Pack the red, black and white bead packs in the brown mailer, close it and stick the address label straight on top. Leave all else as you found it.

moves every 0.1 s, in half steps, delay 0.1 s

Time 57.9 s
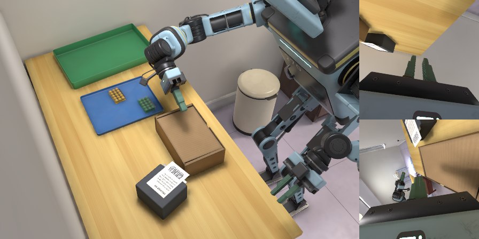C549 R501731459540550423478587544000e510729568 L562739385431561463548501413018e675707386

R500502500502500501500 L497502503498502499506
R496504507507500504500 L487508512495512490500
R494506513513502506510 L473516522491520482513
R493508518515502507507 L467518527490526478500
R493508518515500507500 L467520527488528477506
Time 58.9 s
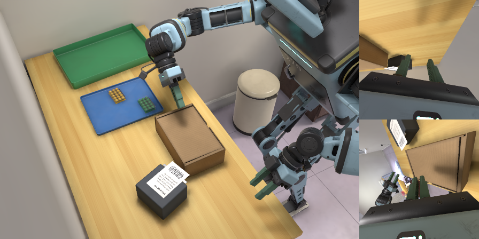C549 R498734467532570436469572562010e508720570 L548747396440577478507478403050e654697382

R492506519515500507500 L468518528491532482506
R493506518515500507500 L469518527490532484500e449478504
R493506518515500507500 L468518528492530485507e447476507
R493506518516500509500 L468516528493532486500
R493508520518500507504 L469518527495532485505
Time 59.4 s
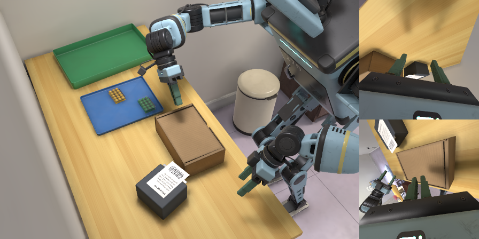C549 R496736472527581447464559572010e507715570 L539752404448584489474472408063e640692383

R493504518516500506500 L468518528493532486500
R493506518515500507500 L468518528495534488500
R493506520515500507500 L468518528495534488500
R493506520515500507503 L469516527495534488500
R492506519515500507500 L469516527496534489500
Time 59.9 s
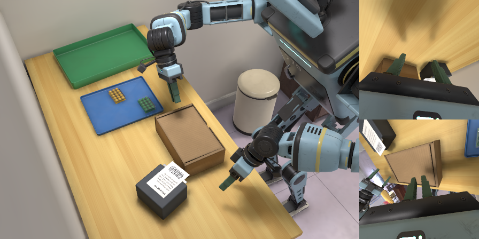C549 R494737477520589459460546580017e507711569 L530757412457590500442473423068e625691386

R493504518516500506500 L469518527498534490500
R493504518518500507500 L469518527498534490500e450502518
R492506519516500509500 L468516528498536493500
R493504520515500507500 L467516530498536493500
R493504520515500507500 L470516529498532493500
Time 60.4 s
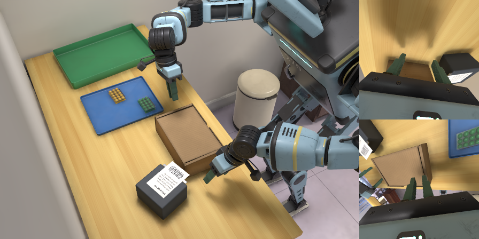C549 R491738482514595473458530585017e507708568 L522762419467594511418477447068e612693391

R493504518515500507500 L475512536500522494500
R493506518515500507500 L481506541500510497500
R492504519516500509500 L486500541500504500500
R493504520518500507500 L489498538
R494504519516500506500e501482493 L490500536
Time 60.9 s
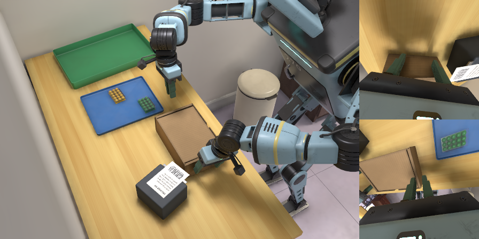C549 R489739487506599488456514589017e507705566 L516763430471595514412479457068e603694395

R492504519515500507500 L492500538e481488516
R490502521515500507500 L490500539
R494504519515500507500 L491498535
R497502510 L496502520
L498500506
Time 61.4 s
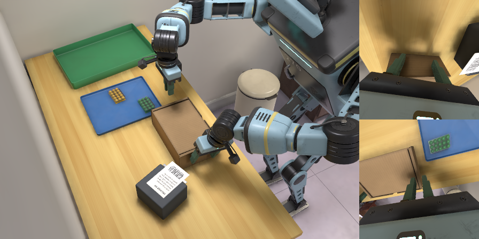C549 R487740492500600500455500590017e508702565 L514763438471595514412479457068e598692399

hold
hold
L508482478499498504500
L515466458495496509492
L510466461490492518500
L498476475484490525484
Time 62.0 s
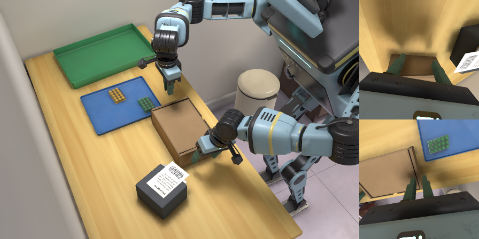C549 R487740492500600500455500590017e508702565 L516759433466593511415474455062e605689395

L490478481481490528500
L489480485483488530493
L489478488483488530500
L489478488483488530493
L488478490481490531500
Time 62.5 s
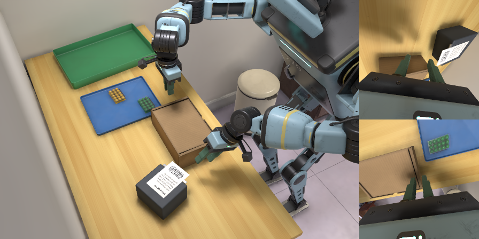C549 R487740492500600500455500590017e508702565 L514753428442581491431444454039e609685394

L488480490481490531500e496504502
L487480491483488530500
L487480491483488530500
L487480491481490531500
L488482490483490530500
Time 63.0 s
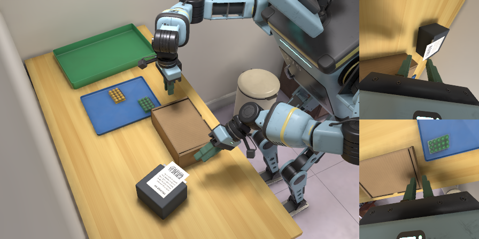C549 R487740492500600500455500590017e508702565 L510747425424558471455420460038e607689394

L494490495490494518500
hold
hold
hold
L498500499
L494502498
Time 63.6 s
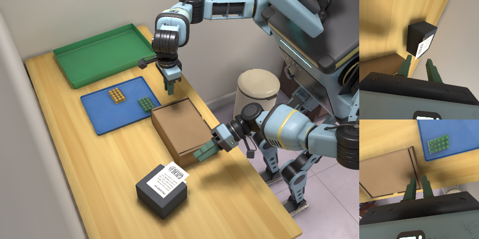C549 R487740492500600500455500590017e508702565 L509745424419547465465414464038e606691394

L475514492
L455526485e471516515
L449530483e470514517
L455526482
L460522485
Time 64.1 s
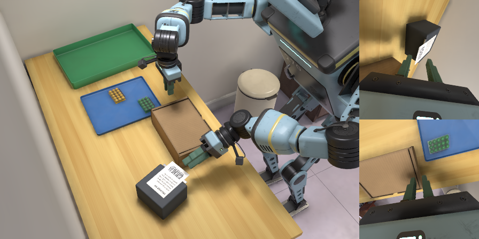C549 R487740492500600500455500590017e508702565 L498751421419547465465414464038e600695397

L466518487500500500494
L481510492
L494500498500500500482
L500492500
L500488500500500500482
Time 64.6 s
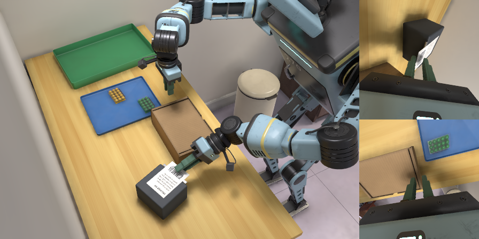C549 R487740492500600500455500590017e508702565 L494753419419547465465414464014e598697398

L500490500
L500496500500500500500
hold
hold
L498482499
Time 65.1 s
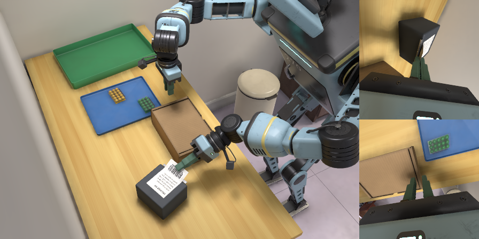C549 R487740492500600500455500590017e508702565 L493751418419546464466413464000e598696398

L495456496e510464501
L498420499e512448505
L505408507500504497500e521440503
L509422518501514493500
R500500500 L511444528500524487500
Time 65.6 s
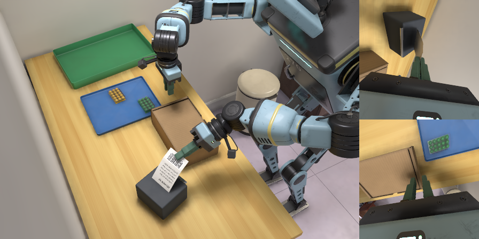C549 R487740492500600500455500590017e508702565 L494732420418549469462414466000e603683399

L511468530500532484500
L507478532499534486500
L507486532499534486500
L507488532500534487500e514496493
L508492531499536489500
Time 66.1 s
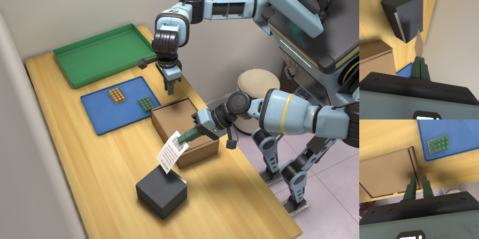C549 R487740492500600500455500590017e508702566 L496726429420560494442421481000e608677398

L508496531499536489500
L507498532501536490500
L506498534502536491500
L507502532501538493500
L507502532501538496500
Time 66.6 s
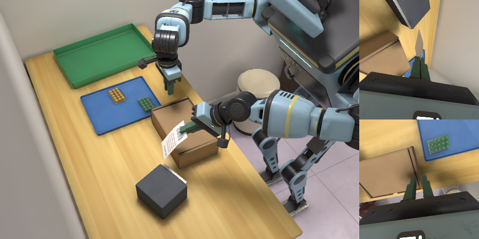C549 R487740492500600500455500590017e508702566 L498725438428566521433426503000e609679396

L505504531501536496500
L505504531501538496500
L507506532503538497500
L505506531504538498500
L504506529506538500500
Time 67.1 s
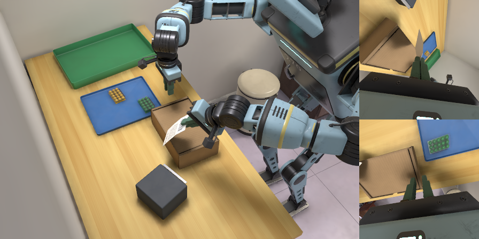C549 R487740492500600500455500590017e508702566 L499726446442567546435428524000e605691395

L504508529506536500500
L505508528506536502500
L504508527507536504500
L502508525507536504500
L503508524507536504500
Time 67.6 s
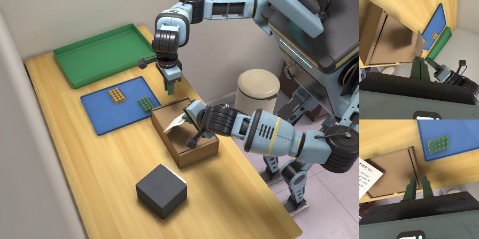C549 R487740492500600500455500590017e508702566 L500728454461563567448424540000e597701398

L503510524509536505500
L503510524512536505500
L502510523513534506500
L499510520513534506500
L497508519513534506500
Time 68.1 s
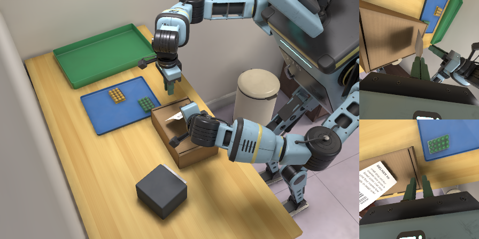C549 R487740492500600500455500590017e508702566 L501730460483553583468417546000e587710407

L499508517512530508500
L499506510509518505500
L500502503
hold
hold
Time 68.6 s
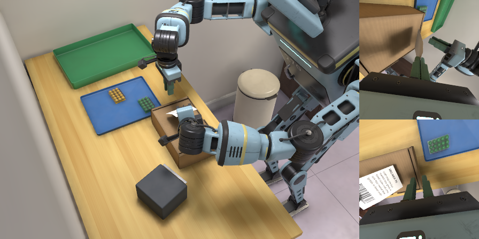C549 R487740492500600500455500590017e508702566 L501732462494546588477413544000e581713413

L502524501497500500500
L504548501497502500500e503516497
L508552491e505520494
R501500496 L510544479e512520489
R512508471 L511538478
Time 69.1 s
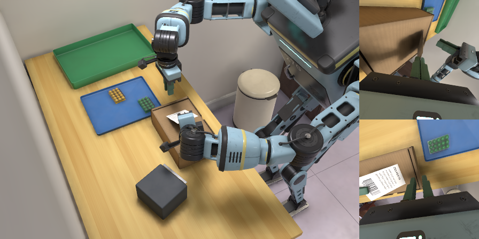C549 R487740492500600500455500590017e508702565 L502742460495547588478414545000e583717412

R523518446 L507538482
R526522433 L505530488
R527522431 L504522493500500500513
R527522431500498500500 L503510497
R525522437
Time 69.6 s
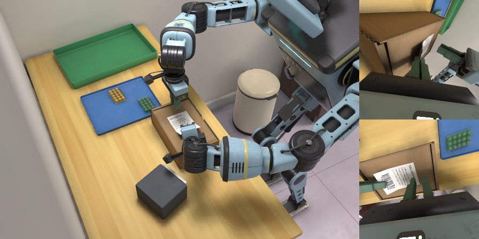C549 R494746475500600500455500589017e511704549 L504749457494547588478414545013e584720411

R516530463
R505540488e501512493 L500500500
R497536500
R499526502
R500514500
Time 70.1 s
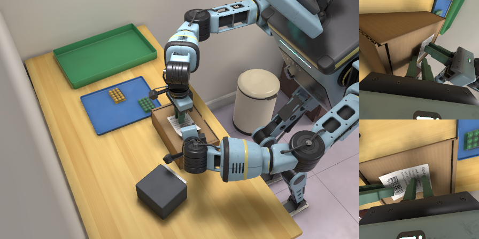C549 R496753470500600499455501589016e513707546 L504748457494547588478414545013e584720411

hold
hold
R502514501
hold
L497502497
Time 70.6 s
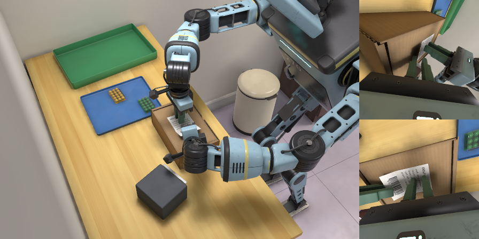C549 R496753470500600499455501589016e513707546 L504749457494547588478414545013e584720411

hold
hold
hold
L513490472
L527480444500500500509
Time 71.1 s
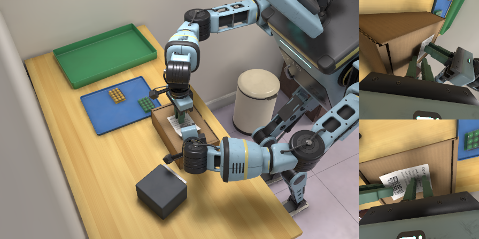C549 R497753470500600499455501589017e513707546 L505748455495547588478414545013e585720410

L541472430
R497510503 L553468432501500498523e551482449
R497496503 L564466437e564480444
R500480500 L574462437500500500524
R510476479 L581460435
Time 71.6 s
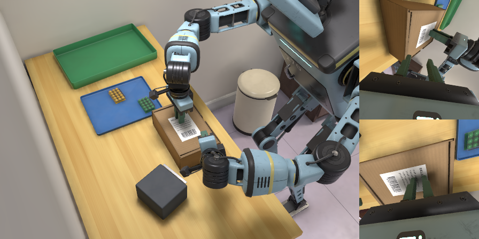C549 R496752470500600500455500589017e513706545 L520739437494547588477414545055e601716395

R521484460 L577460440
R524496450 L548478465
R520504454 L515494489
R511516472
R502526491
